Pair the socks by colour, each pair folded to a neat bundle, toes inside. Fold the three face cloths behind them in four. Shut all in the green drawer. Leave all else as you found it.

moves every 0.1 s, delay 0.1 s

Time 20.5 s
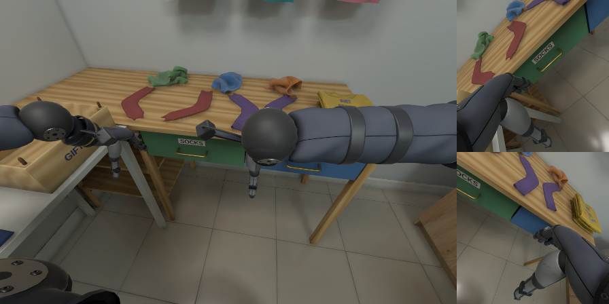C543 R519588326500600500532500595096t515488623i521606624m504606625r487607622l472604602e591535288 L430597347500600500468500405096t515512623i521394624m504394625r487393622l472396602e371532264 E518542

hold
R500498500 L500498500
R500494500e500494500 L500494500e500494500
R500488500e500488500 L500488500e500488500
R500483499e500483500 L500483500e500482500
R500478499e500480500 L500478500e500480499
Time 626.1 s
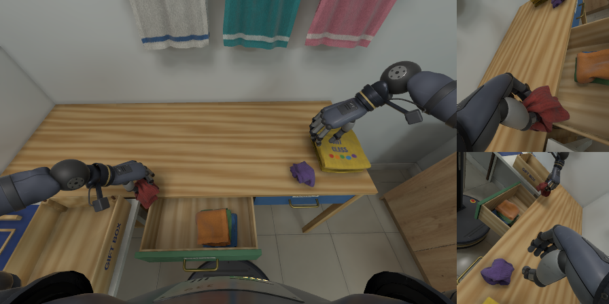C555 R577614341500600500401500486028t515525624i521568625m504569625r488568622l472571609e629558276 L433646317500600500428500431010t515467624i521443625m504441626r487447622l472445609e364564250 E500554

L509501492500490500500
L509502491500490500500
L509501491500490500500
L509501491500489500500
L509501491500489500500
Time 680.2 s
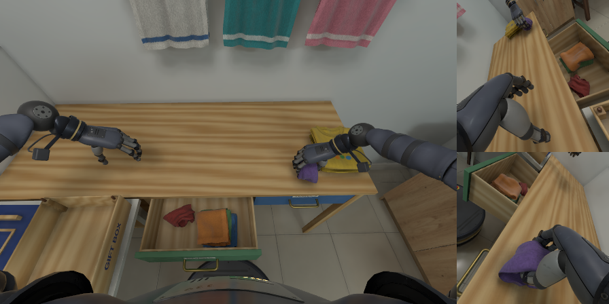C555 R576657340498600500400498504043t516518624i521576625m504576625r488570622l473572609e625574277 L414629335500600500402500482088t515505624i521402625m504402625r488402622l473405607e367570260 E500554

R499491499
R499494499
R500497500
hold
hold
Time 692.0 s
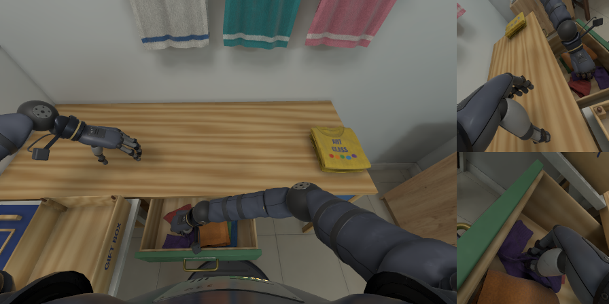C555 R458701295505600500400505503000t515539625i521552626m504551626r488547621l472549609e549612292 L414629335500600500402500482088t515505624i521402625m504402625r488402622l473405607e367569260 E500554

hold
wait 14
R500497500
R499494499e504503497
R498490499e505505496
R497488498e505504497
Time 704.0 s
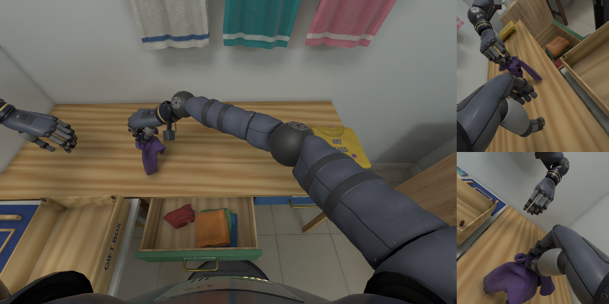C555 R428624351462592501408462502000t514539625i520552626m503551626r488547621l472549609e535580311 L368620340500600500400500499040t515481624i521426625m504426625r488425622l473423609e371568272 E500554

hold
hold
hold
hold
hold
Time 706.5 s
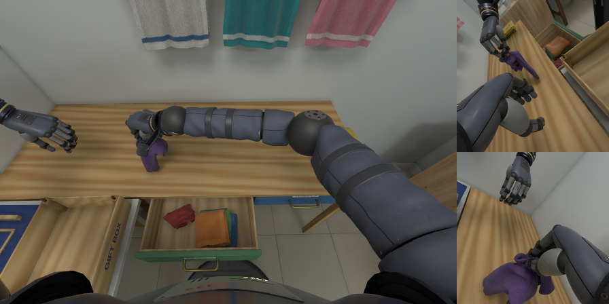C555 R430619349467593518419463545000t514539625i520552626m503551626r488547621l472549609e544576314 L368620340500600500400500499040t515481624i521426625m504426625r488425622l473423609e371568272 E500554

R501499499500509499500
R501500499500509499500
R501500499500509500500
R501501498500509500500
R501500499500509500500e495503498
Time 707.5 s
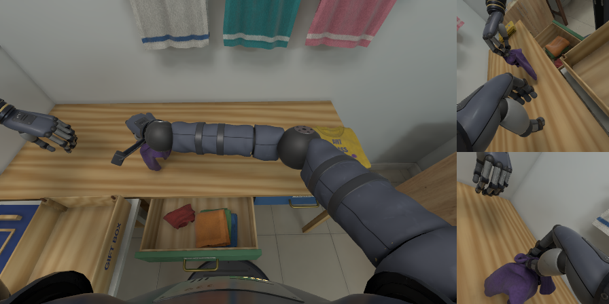C555 R431620349475593528438463569000t513539625i520552626m503551626r488547621l472549609e539583310 L368620340500600500400500499040t515481624i521426625m504426625r488425622l473423609e371568272 E500554

R501500499500508500500
R501501499500509500500
R500501499501509500500e490501497
R500500499501509500500
R501500499500509499500
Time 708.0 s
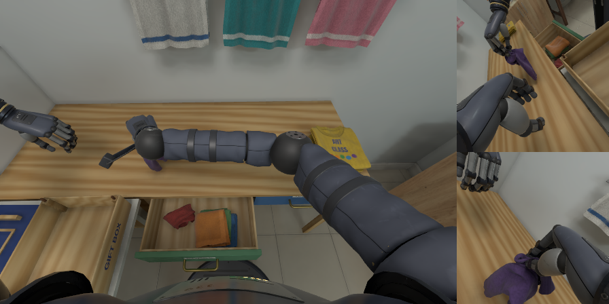C555 R431620349480593532450462578000t513539625i520552626m503551626r488547621l472549609e535585309 L368620340500600500400500499040t515481624i521426625m504426625r488425622l473423609e371568272 E500554

R501501499500509499500
R501502499500509500500
R503506501500509500500
R504511503500508500500
R507516507500505500500
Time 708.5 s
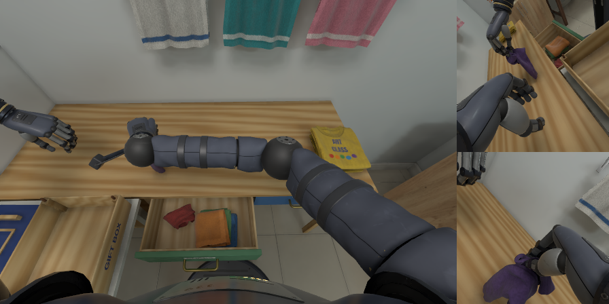C555 R433622349485593534463463585000t513539625i520552626m503551626r488547621l472549609e531587306 L368620340500600500400500499040t515481624i521426625m504426625r488425622l473423609e371568272 E500554

R510519510500503500500
R512518513
R513518514
R512518513
R511518512
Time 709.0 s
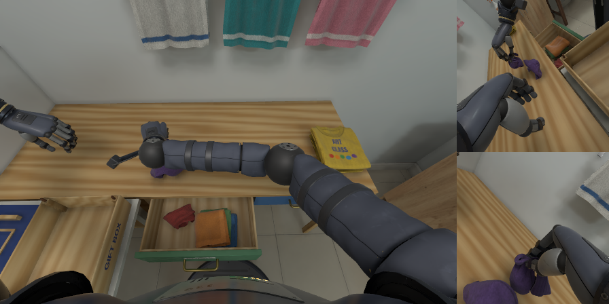C555 R438632355486593535465463586000t513539625i520552626m503551626r488547621l472549609e534591305 L368620340500600500400500499040t515481624i521426625m504426625r488425622l473423609e371568272 E500554

R511519512
R511519512
R512519512
R512519512
R511520511
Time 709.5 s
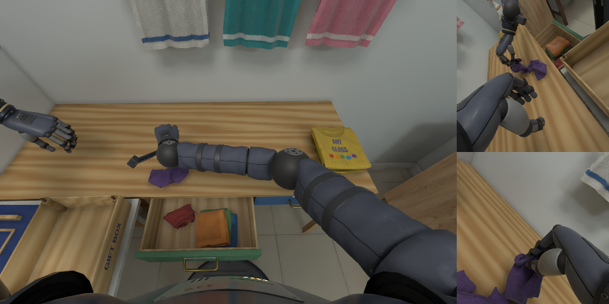C555 R444643362486593534465463586000t513540625i520552626m503551626r488547621l472549609e538595304 L368620340500600500400500499040t515481624i521426625m504426625r488425622l473423609e371568272 E500554

R510518510
R507511506
hold
R500500500
hold
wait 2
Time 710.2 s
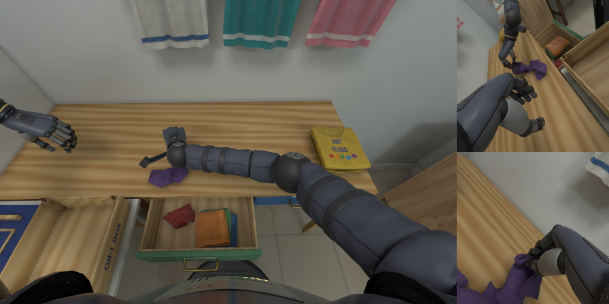C555 R447648365486593535465463586000t513540625i520552626m503551626r488547621l472549609e539597303 L368620340500600500400500499040t515481624i521426625m504426625r488425622l473423609e371568272 E500554

R504508505
R509516509499500500500
R511521511
R510520511499500500500
R509519509499500499500
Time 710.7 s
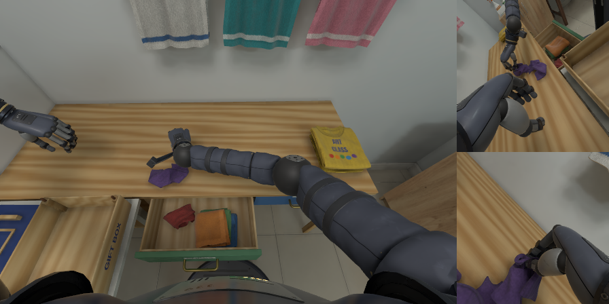C555 R451656369486593533465464586000t513540625i520552626m503551626r488547621l472549609e539598302 L368620340500600500400500499040t515481624i521426625m504426625r488425622l473423609e371568272 E500554

R508517507498500499500e498500499
R507513506e498499500
R505508505
R502505502
hold
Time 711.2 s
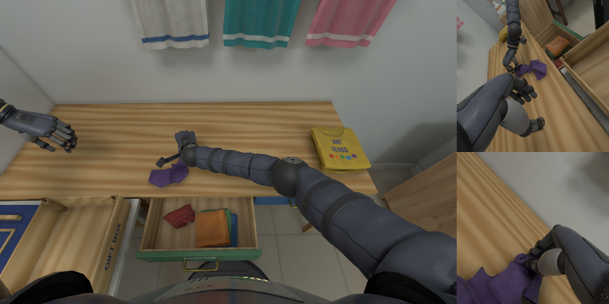C555 R454662372487594532464466587000t513540625i520552626m503551626r488547621l472549609e538599301 L368620340500600500400500499040t515481624i521426625m504426625r488425622l473423609e371568272 E500554

hold
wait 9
R501502501499500500500
R502503502497500499500
R503504503497500499500
R502504502497500499500
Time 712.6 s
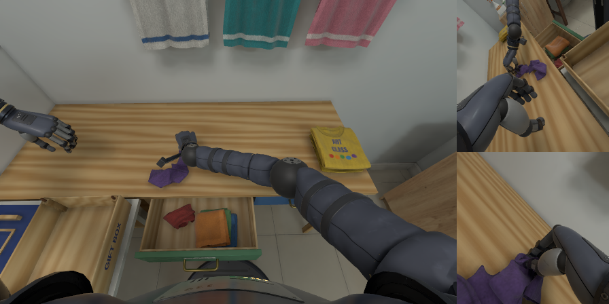C555 R454663372488595529464468588000t513540625i520552626m503551626r488547621l472549609e537598301 L368620340500600500400500499040t515481624i521426625m504426625r488425622l473423609e371568272 E500554

R502505502497500499500
R502504502498500499500
hold
hold
hold
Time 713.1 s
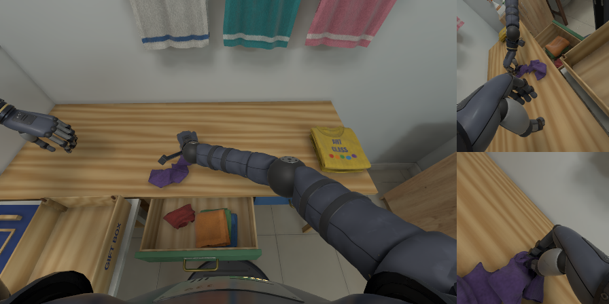C555 R455665373489596526464472589000t513540625i520552626m503551626r488547621l472549609e536598301 L368620340500600500400500499040t515481624i521426625m504426625r488425622l473423609e371568272 E500554

R501500500499500500500t505529487i500485494m501494496r499503501l499503501
Rt503507496i501502499m500508499r498515502l497512502
R500499501t501482500i501522501m500521500r499532502l498525502
R500499501499501499500t501475500i499525499m500524500r500531500l501530499
R500498501t500470500i499522499m501517500r501518498
Rt500484499i500512498m501512499r501507498
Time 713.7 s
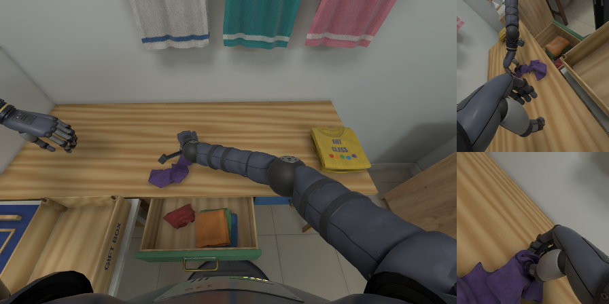C555 R455665373490596524464474589036t515522625i521574626m504574626r486578623l471578611e535597301 L368620340500600500400500499040t515481624i521426625m504426625r488425622l473423609e371568272 E500554

Ri500505499l501504499
R500498500499499500500t500499500i500502500m500504500
R500498501
hold
R500499500
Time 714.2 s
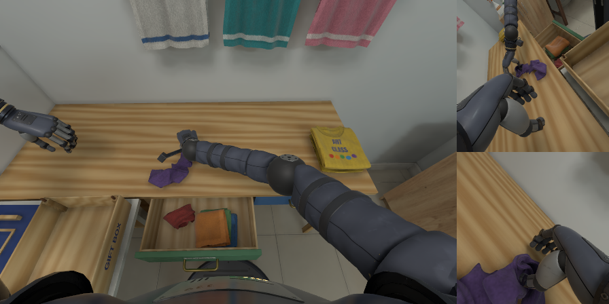C555 R455664374490597523463475589055t515512624i521582625m504582625r487582621l472584609e535597302 L368620340500600500400500499040t515481624i521426625m504426625r488425622l473423609e371568272 E500554

R500498500499501499500
hold
R500499500
R501499501
R501499501499499500500
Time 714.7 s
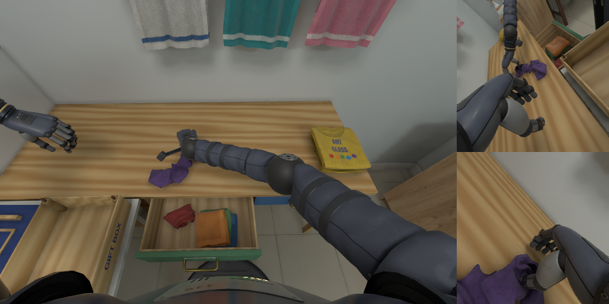C555 R455664374491597523464476590055t515512624i521582625m504582625r487582621l472584609e535596302 L368620340500600500400500499040t515481624i521426625m504426625r488425622l473423609e371568272 E500554

R500499500
R500499500
hold
hold
hold
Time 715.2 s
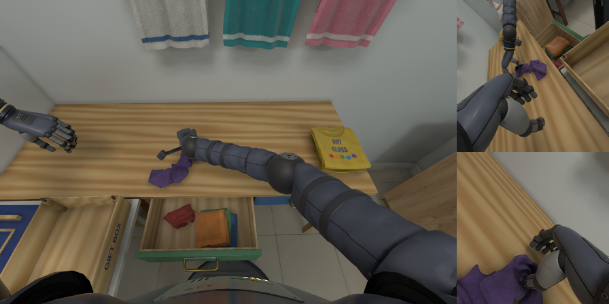C555 R455663374491597522463477590055t515512624i521582625m504582625r487582621l472584609e535596302 L368620340500600500400500499040t515481624i521426625m504426625r488425622l473423609e371568272 E500554

R501491498t500506500i500495500m500495500r500495500l500495500
R503480497499499499500
R505469496499497499500t500505500i500495500m500495500r500495500l500495500e521487514
R508463495498496499500t500504500i500495500m500495500r500495500l500495500e526483516
R517465494498493499500t500504500i500495500m500495500e535484516
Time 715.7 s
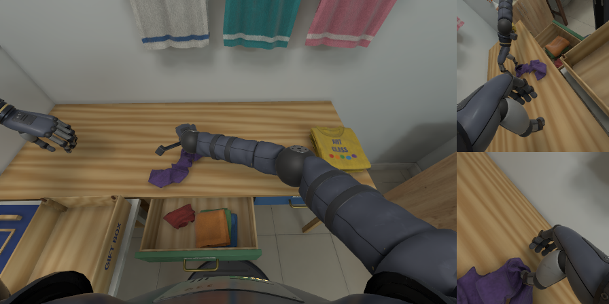C555 R457651372491598520460478589043t515518624i521575625m504576625r487576622l472578609e543591307 L368620340500600500400500499040t515481624i521426625m504426625r488425622l473423609e371568272 E500554

R526471493498490498500t500499500i500499500m500499500r500497500l500497500e543485513
R534481493498487498500t500505499i500497499m500498499e548486510
R538488492498486498500t500502500i500499500m500499500e549485506
R541493493498486498500t500504500i500497500
R540495493497485498500t501508499i500495500m500497500
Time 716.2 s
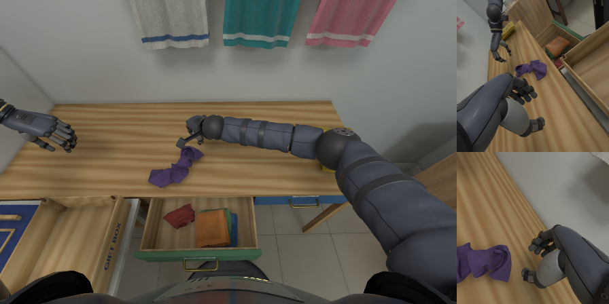C555 R474642368491598516440482578035t515522624i521571625m504573625r487573622l472575609e567584312 L368620340500600500400500499040t515481624i521426625m504426625r488425622l473423609e371568272 E500554

R540496493497485498500t500499500i500501500m499500500
R540495493498485498500m500501500
R541495493498485498500m500501500e538474497
R541494494498485498500e533472497
R541494494498486498500e532473494
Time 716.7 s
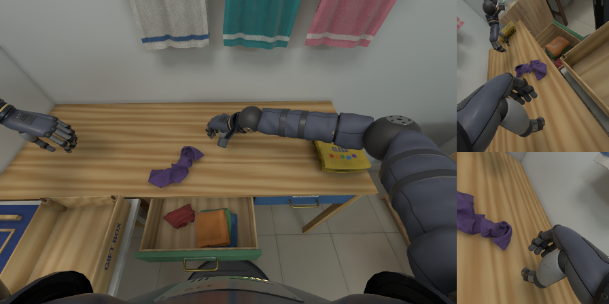C555 R495639364492599510421487559036t515521624i521572625m504572625r487573622l472575609e588572310 L368620340500600500400500499040t515481624i521426625m504426625r488425622l473423609e371568272 E500554

R540495493498486498500e528481492
R540495493498485498500e527488489
R540495493498485498500e527494486
R540494494498486499500e525499485
R540495494498486499500
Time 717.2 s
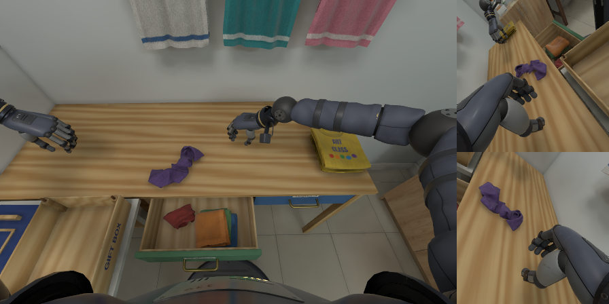C555 R517636360493600505408491537036t515521624i521572625m504572625r487573622l472575609e603566304 L368620340500600500400500499040t515481624i521426625m504426625r488425622l473423609e371568272 E500554

R537495494498486498500
R532496494498488498500
R525497496498491499500
R518498497499493499500
R510499498
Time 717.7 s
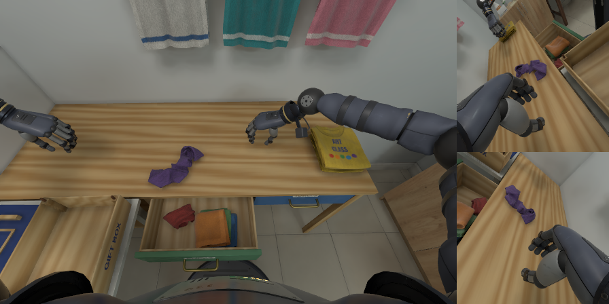C555 R532634357494600501402494518036t515521624i521572625m504572625r487573622l472575609e610568298 L368620340500600500400500499040t515481624i521426625m504426625r488425622l473423609e371568272 E500554

hold
hold
hold
R490503501500503500500t500502500i500499500r500498500l500498500
R480505501500506500500t501508499i500496500m500498500
R469508500500509500500t500503500i500499500m500499500e485496513
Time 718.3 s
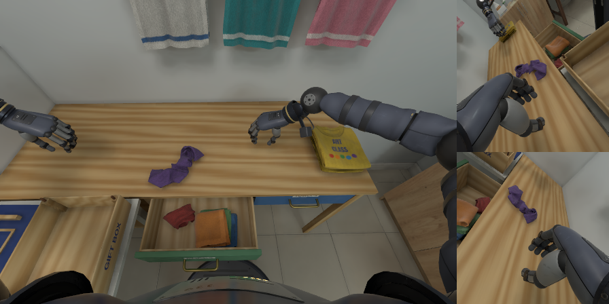C555 R530635357495600501402494520035t515522624i521572625m504572625r487572621l472574609e608569299 L368620340500600500400500499040t515481624i521426625m504426625r488425622l473423609e371568272 E500554

R463509501500512500500t500507499i500496500m500497500
R459510501500514500500t499497501i500501500m500499500
R459510502500514500500
R459511501500514500500i500501500
R460510501500514500500
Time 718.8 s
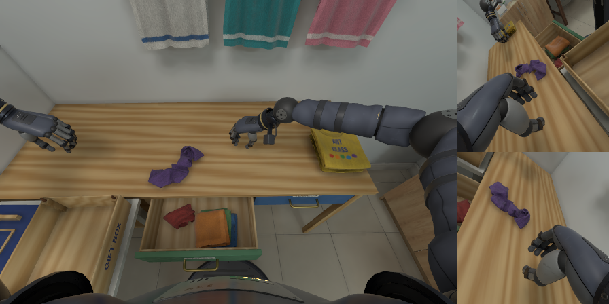C555 R510640358495600502409495542031t515524624i521570625m504570625r487571621l472573609e596566308 L368620340500600500400500499040t515481624i521426625m504426625r488425622l473423609e371568272 E500554

R460510501500514500500
R460511502500514500500
R460513503500513500500e464516509
R461515504500513500500e463519506
R463519504500513500500e461523503
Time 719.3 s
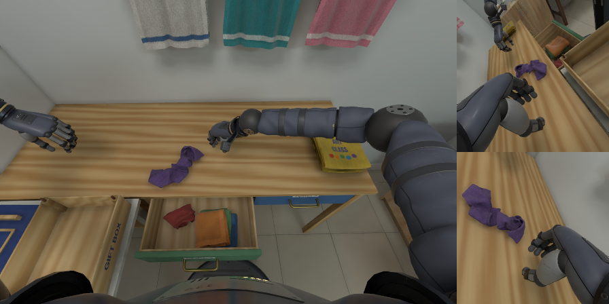C555 R489646359496600502422496562031t515523625i521570625m504570625r487571621l472573609e577573314 L368620340500600500400500499040t515481624i521426625m504426625r488425622l473423609e371568272 E500554

R466523505500512500500
R471523506500510500500
R475522506500509500500
R481518505500507500500
R487513503501505500500
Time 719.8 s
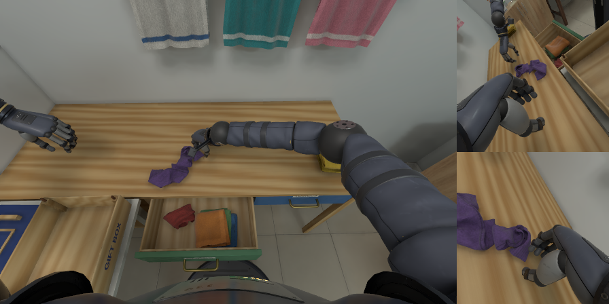C555 R472658362497600502435496576031t515523625i521570625m504570625r487571621l472573609e559584312 L368620340500600500400500499040t515481624i521426625m504426625r488425622l473423609e371568272 E500554

R494507502
R498502501500501500500
hold
hold
hold
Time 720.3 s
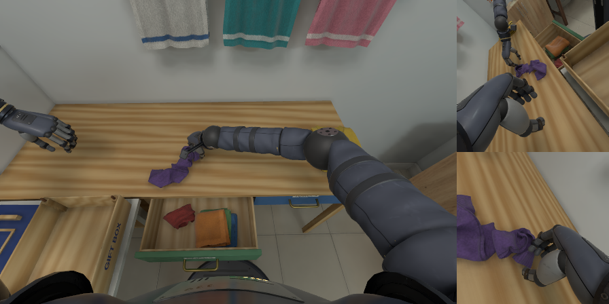C555 R470660363497600502438496578031t515523625i521570625m504570625r487571621l472573609e556585312 L368620340500600500400500499040t515481624i521426625m504426625r488425622l473423609e371568272 E500554

R500507499
R501514499501500500500
R501517499
R501515500
R500510500
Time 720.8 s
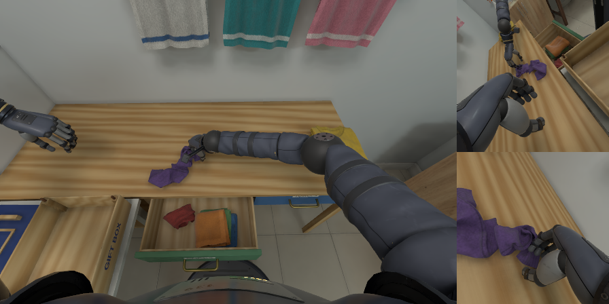C555 R470666363497600503438496578031t515523625i521570625m504570625r487571621l472573609e554589310 L368620340500600500400500499040t515481624i521426625m504426625r488425622l473423609e371568272 E500554

hold
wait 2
R501501500
R501502500
hold
R500502500
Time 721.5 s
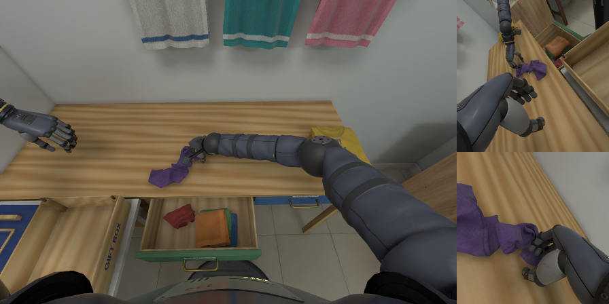C555 R470668363497600503438496578031t515523625i521570625m504570625r487571621l472573609e554590310 L368620340500600500400500499040t515481624i521426625m504426625r488425622l473423609e371568272 E500554

R500502500
R500503499
R500503499m500501500
Ri500501500
R500503500
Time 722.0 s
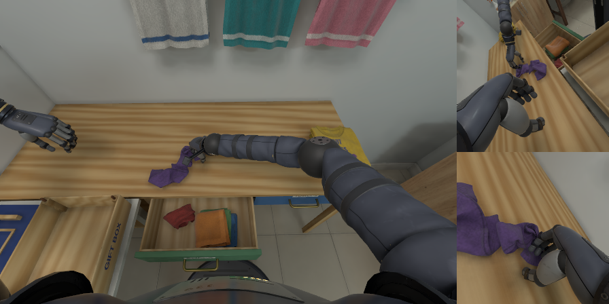C555 R470668363497600503438496578032t514523624i521570625m504570625r487571621l472573609e553590310 L368620340500600500400500499040t515481624i521426625m504426625r488425622l473423609e371568272 E500554

Rt501499499
Rt501499500
hold
Rm500501501
R500503500t501504500i500496500m500496500r500495500l500495500
R499503501
R498503502t501505500i500496500m500495500r500495500l500495500
R498503503t500505500i500496500m500496500r500495500l500495500
R498502503t500505500i500496500m500496500r500495500l500495500
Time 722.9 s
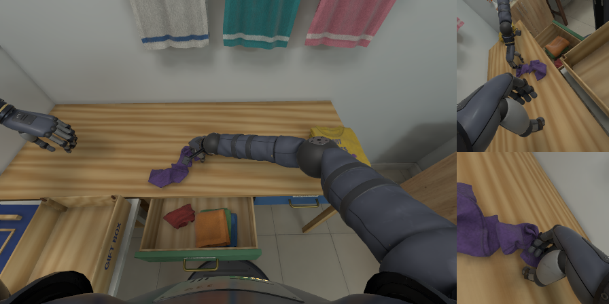C555 R469668364497600503438496578025t515525624i521566625m504565625r487565622l472567609e552590310 L368620340500600500400500499040t515481624i521426625m504426625r488425622l473423609e371568272 E500554

R498503502t500505500i500496500m500496500r500495500l500494500
R498503502t500505500i500496500m500496500r500495500l500494500
R498503502t500505500i500497501m500496501r500495500l500494500
R498503503t500506500i500496501m500496501r500495500l501494500
R498503503t500506499i500496500m500496500r500495500l501494500
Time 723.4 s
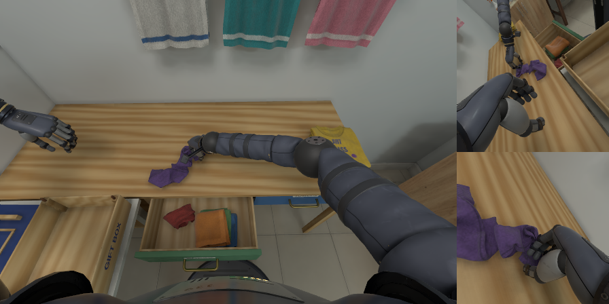C555 R468668365497600504438495578012t515532625i521559625m504558625r487557622l472558609e550590310 L368620340500600500400500499040t515481624i521426625m504426625r488425622l473423609e371568272 E500554

Rt500506500i500495500m500495500r500495500l500494500
R500504500500500499500t500505500i501495500m500496500r500495500l500494500
Rt500505500m500496500r500495500
R501504499t500506499i500495499m500496500r500495500
Rt500508499i500495499m500495500
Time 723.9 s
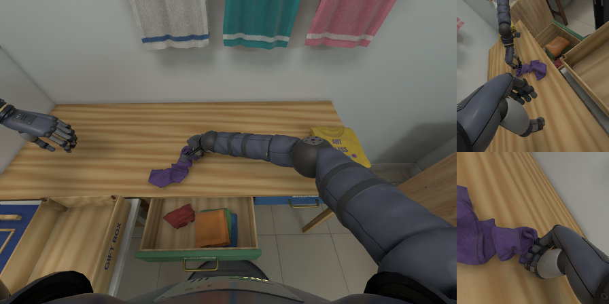C555 R468668366497600504438495578000t515537625i521552626m504552625r487549622l472549610e549590310 L368620340500600500400500499040t515481624i521426625m504426625r488425622l473423609e371568272 E500554

Rt500503499i500499500m500495500
Rt501511497i499495499m500498499
Rt502523492i499489496m500495497
Rt503533486i498483493m501492495
Rt504533484i498483492
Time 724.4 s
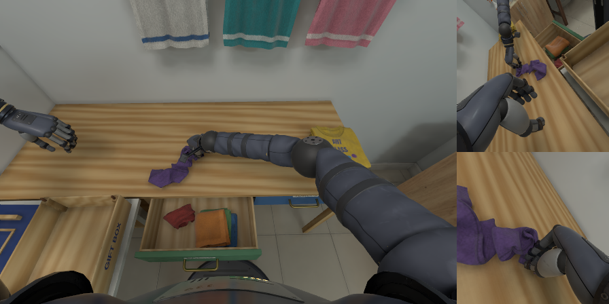C555 R468668366498600504438495578000t514540625i522550626m504550625r487547622l472549609e549590309 L368620340500600500400500499040t515481624i521426625m504426625r488425622l473423609e371568272 E500554

R500500500500500500500t504532484i497483492m501491495
R500498500
R501496500e504502499
R501491500e506503499
R501486499500499500500i498482492m501491496e508500501
